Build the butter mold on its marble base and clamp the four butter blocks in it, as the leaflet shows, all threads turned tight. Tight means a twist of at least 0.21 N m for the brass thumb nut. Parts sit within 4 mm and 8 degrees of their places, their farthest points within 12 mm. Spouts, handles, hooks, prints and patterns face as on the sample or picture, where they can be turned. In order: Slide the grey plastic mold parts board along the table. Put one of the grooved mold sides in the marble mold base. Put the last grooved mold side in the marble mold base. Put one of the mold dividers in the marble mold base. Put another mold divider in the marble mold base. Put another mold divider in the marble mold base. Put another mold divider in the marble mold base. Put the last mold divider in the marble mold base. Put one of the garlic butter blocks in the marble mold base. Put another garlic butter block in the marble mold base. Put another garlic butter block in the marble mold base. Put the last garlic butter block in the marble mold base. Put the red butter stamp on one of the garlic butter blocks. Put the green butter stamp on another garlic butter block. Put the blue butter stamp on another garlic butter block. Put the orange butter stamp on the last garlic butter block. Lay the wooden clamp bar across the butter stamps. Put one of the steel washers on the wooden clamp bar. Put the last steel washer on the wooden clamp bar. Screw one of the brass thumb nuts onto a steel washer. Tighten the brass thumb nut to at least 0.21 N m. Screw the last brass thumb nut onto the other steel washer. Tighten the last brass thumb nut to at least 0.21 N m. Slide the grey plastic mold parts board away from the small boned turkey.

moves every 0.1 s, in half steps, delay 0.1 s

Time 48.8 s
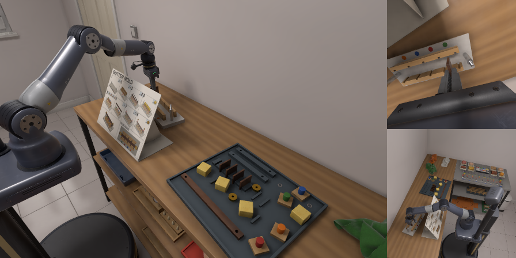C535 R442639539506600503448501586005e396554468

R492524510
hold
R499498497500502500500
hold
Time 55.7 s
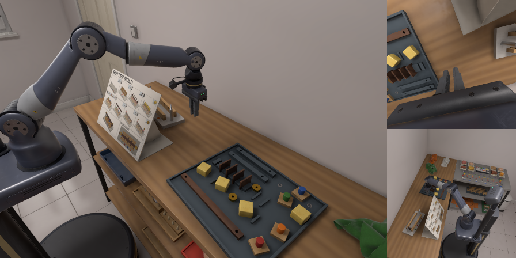C535 R503624440501600501443499582012e423546420

R552566408497498501500
R539580429
R526588454
R511572479
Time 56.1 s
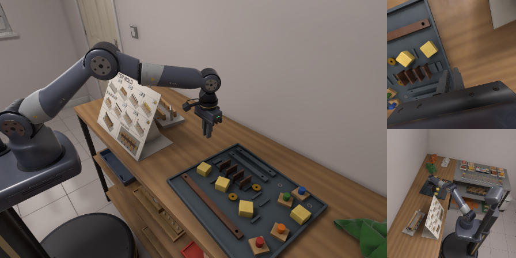C535 R515638421500600500442500581012e433559412

R503548492
R499522497
hold
hold
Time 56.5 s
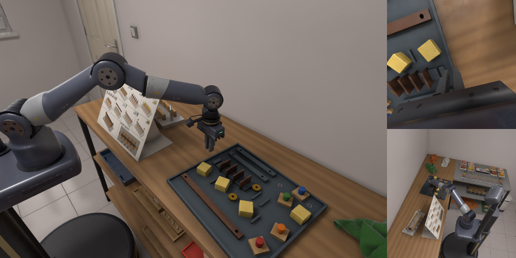C535 R517650418500600500442500581012e437565411

hold
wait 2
R497498503
hold
R496498501
